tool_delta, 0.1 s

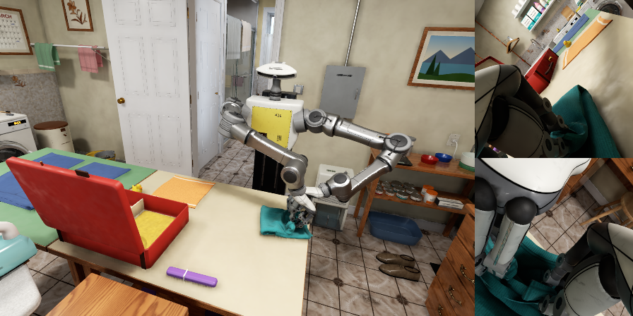R 263 626 807, -31 95 -1, 95 30 -9, 2, tips 16 36 135, 26 55 136, 6 54 136, -11 46 61. L 267 626 900, -45 88 -15, 89 43 -16, 2, tips 16 -36 135, 25 -52 135, 6 -56 136, -11 -53 132. Base. Camera 1497, 2 40 92, 100 -4 0

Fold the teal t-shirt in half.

R500500500500500500531t497484499i501524500m501530501r500499508 L500500500500500500532t498515499i501471502m501471502r500473500 B500500500
